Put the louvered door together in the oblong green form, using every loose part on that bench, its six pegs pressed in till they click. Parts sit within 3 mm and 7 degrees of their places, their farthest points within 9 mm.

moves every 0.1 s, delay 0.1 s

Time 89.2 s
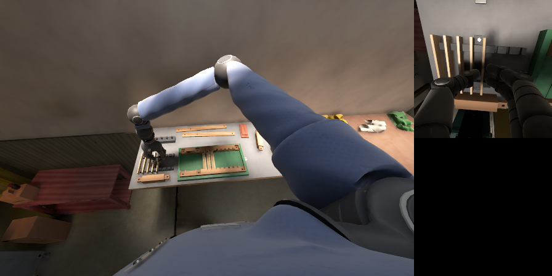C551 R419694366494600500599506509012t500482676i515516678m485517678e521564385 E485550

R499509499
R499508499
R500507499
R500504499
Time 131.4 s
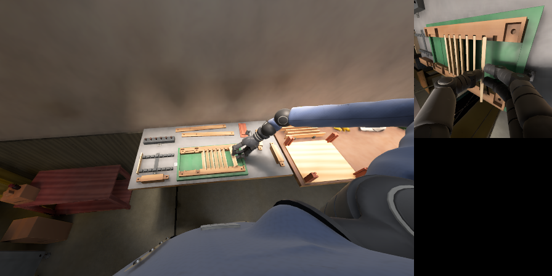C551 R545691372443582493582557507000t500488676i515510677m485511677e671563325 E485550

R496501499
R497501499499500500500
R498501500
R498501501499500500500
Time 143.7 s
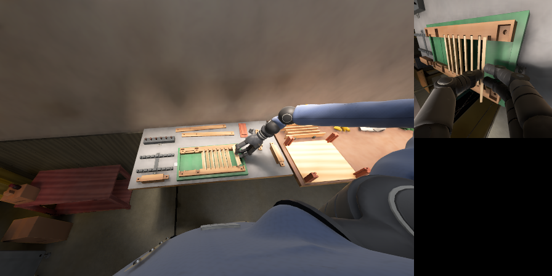C551 R551689373444582492582557507000t500488676i515510678m485510677e673562322 E485550

R500500498
R499498498
hold
R499500499500500501500
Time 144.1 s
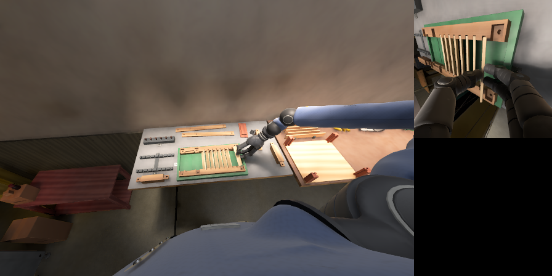C551 R553691373443582492582557507000t500488676i515510678m485510677e674562320 E485550

R497502499499500504500
R496502499499500505500
R497502499
R497501499499500501500
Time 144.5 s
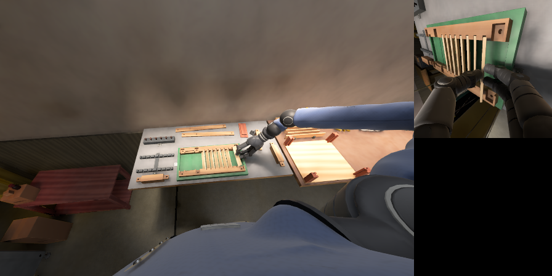C551 R552692373440579492579561507000t500488676i515510678m485510677e674563321 E485550

R498501500
R498501501499501500500
R498501502
R497501501
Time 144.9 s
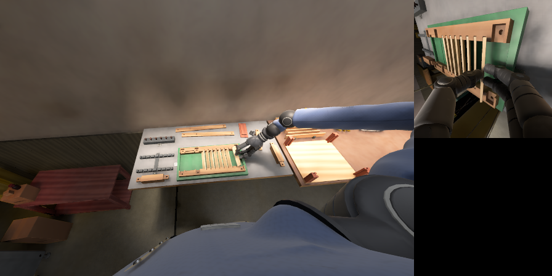C551 R551693373439579491579562506000t500488676i515510678m485510677e673563322 E485550

R498501500
R498501498501500500500
R498501498502500500500
R498501497502500500500
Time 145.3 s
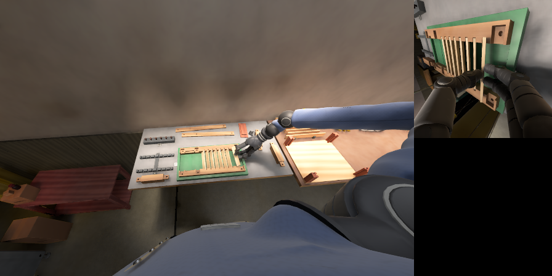C551 R550694374439579491579562506000t500488676i515510678m485511677e673564322 E485550

R497502497502500500500
R496502497
R495503498501501500500
R495503498
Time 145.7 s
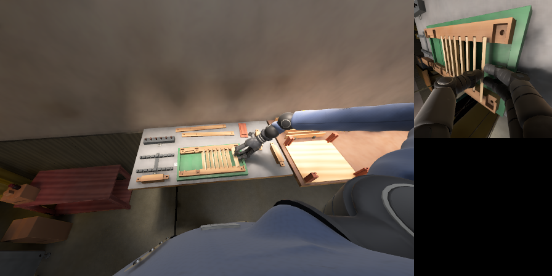C551 R549695373439579493578562507000t500488676i515510678m485510677e673565323 E485550

R496503498501501500500
R496503498
R495503498501501500500
R495503498
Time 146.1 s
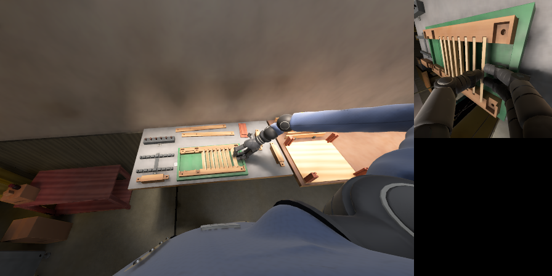C551 R548697373439579494579562507000t500488676i515510678m485510677e672565323 E485550

R495503498
R496503499
R496502499
R497501499
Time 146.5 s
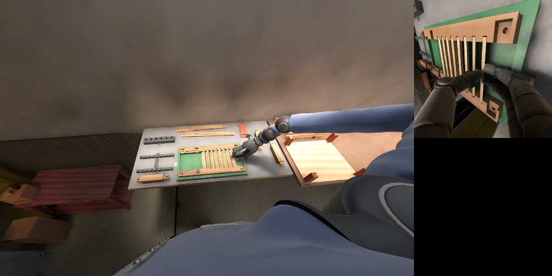C551 R546699373439579495579562506000t500488676i515510678m485510677e671567324 E485550

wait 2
Rt500516492i500486494m500487494
R499499498t500506498i500495498m500495498
Rt500499500i500501500m500501500
R500498499t500498500i500502500m500502500
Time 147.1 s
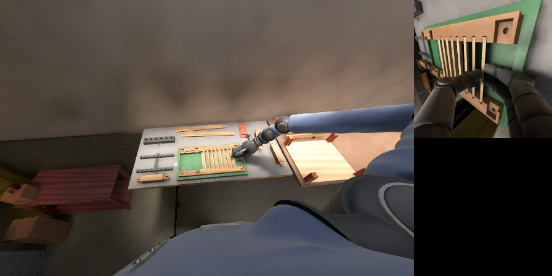C551 R546699373439579495579562506001t500487676i515511678m485511678e671567325 E485550

R504493499t500497500i500503500m500503500
R508487499
R510485499
R510487500t500499500i500503500m500502500e506490492
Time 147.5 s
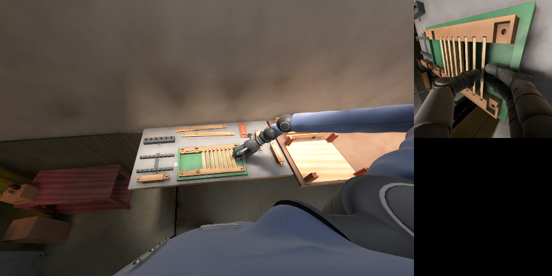C551 R548696373439579495579562506007t500484676i515514678m485514678e672566323 E485550

R505492500t500499500m500502500e503494496
Rt500499500
R499499498
Rt500499500
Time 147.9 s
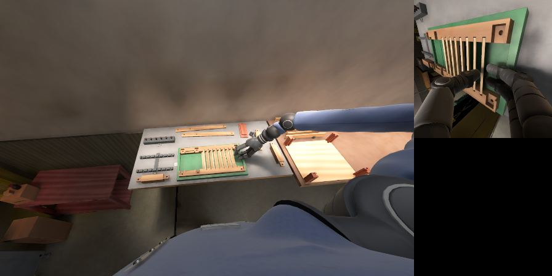C551 R550694373439579495579562506011t500483676i515516678m485516678e674564321 E485550

hold
hold
R502487499500500499500t500491500i500509500m500509500
R507478500501500497500t500483500i500517500m500518500
R522480501501500492500t500483500i500517500m500518500
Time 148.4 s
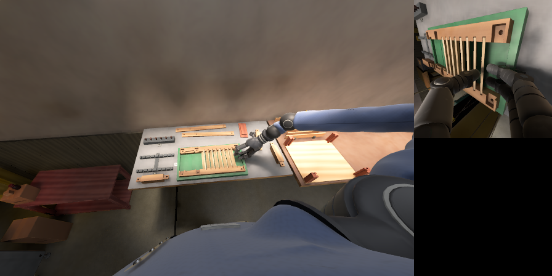C551 R551692373439579495579561506015t500480676i515518678m485518678e674563320 E485550

R538488502501500488500
R548494504501500486500
R552497505501500486500
R552499506501499485500
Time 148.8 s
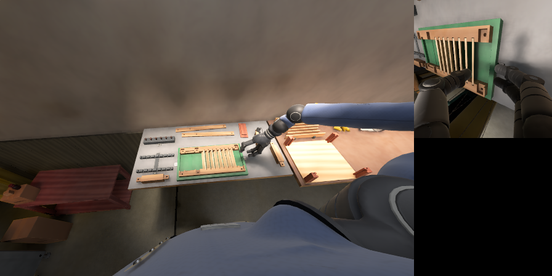C551 R565687375451587497587549507049t500464676i515535678m485535678e678559313 E485550

R552499505501499484500
R552498505501500484500
R552498505501500485500
R553498504501500484500
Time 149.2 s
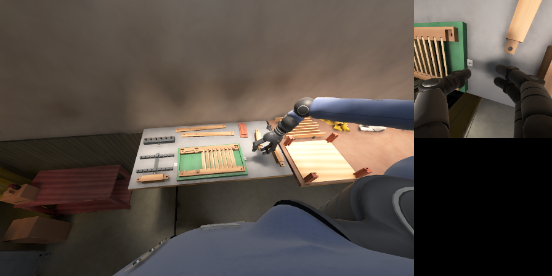C551 R587687377469595498595531508050t500463676i515535678m485536678e681557308 E485550

R552499505501499484500
R550499505501500485500
R546501504501500486500e501497501
R534504502501500489500
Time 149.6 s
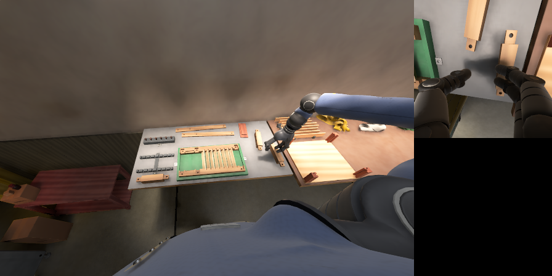C551 R609687380489599500599511509050t500463676i515535678m485536678e682557305 E485550

R520507502501500492500
R509507499
R502502499
hold
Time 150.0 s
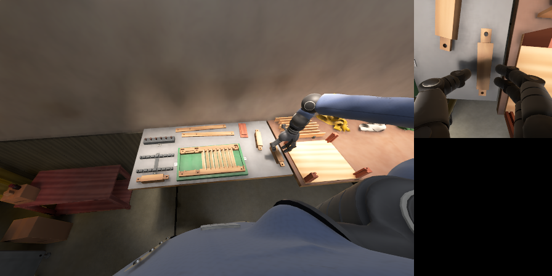C551 R620690381500600501600500509050t500463676i515535678m485536678e682556306 E485550

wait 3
R499498499
hold
hold
R500506499
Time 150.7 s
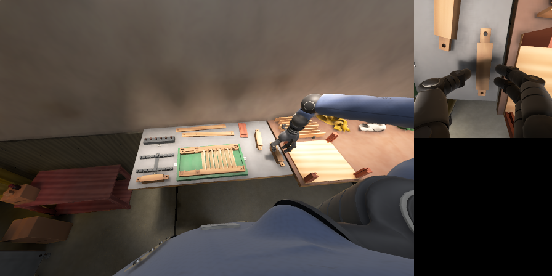C551 R620690381500600501600500509050t500463676i515535678m485536678e682556306 E485550

R500513499
R500515499
R500512499
R500510498
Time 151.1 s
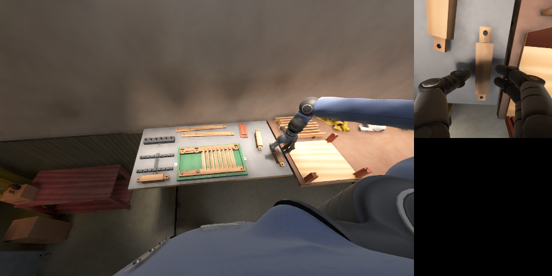C551 R620695381500600501600500509050t500463676i515535678m485536678e681557308 E485550

R499508498
R499505498
hold
hold
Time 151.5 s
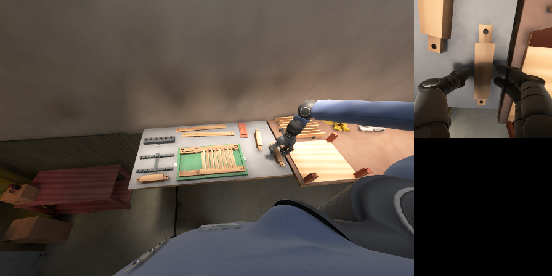C551 R620699381500600501600500509050t500463676i515535678m485536678e680558309 E485550

hold
Rt500507500i500492500m500492500
Rt500511500i500488500m500489500
Rt500511500i500489500m500489500
Rt500502500i500498500m500498500
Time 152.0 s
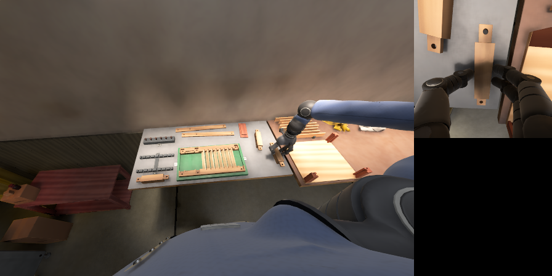C551 R620699381500600501600500509035t500471676i515528678m485528678e680558309 E485550

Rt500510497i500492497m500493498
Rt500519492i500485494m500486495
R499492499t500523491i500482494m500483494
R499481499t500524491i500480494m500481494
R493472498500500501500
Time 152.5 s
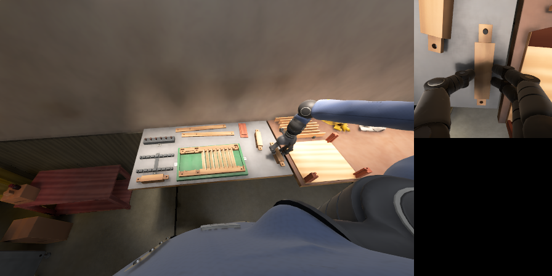C551 R620697381500600501600500509031t500473676i515527678m485527678e680558308 E485550

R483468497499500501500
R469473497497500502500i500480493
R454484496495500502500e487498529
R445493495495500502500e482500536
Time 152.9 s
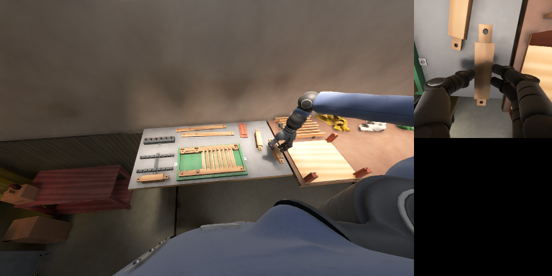C551 R611687380498600499600502508031t500473676i515526678m485527678e680556308 E485550

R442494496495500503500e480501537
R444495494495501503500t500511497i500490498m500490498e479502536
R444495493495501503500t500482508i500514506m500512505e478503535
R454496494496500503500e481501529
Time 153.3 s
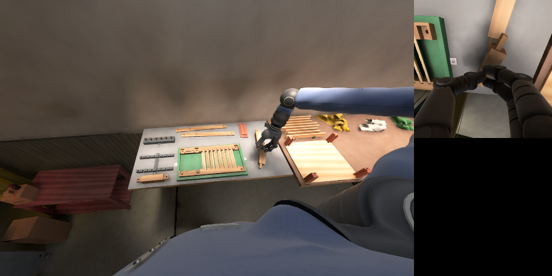C551 R588685378494599492600506507000t500494669i515508673m485509673e673556323 E485550

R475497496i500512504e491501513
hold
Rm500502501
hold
